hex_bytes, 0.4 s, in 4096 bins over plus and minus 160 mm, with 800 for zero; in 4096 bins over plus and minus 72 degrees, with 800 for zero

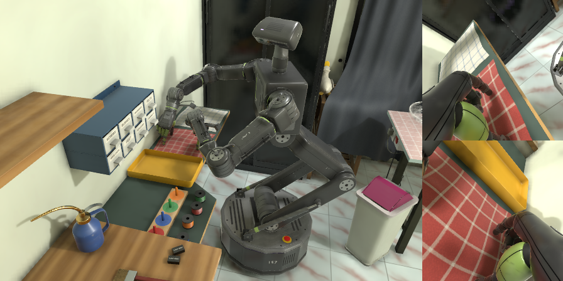R -221 840 1355, -14 99 3, -29 -1 -96, 54, tips 15 0 124, 15 93 126, 6 44 75, -10 40 66, -21 39 59. L -52 839 1308, -14 99 4, -30 0 -95, 49, tips 14 -3 125, 15 -91 126, 6 -44 67, -10 -41 60, -21 -40 54. Base. Camera 1574, 0 53 85, 100 0 0

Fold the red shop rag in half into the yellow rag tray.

80080080080080080099880187A80A7FE75B8138028047E08017FE7DD8027FE7E18008008008008008007E68098167FE8097E77F78007FE82880180481B80480881D800800800
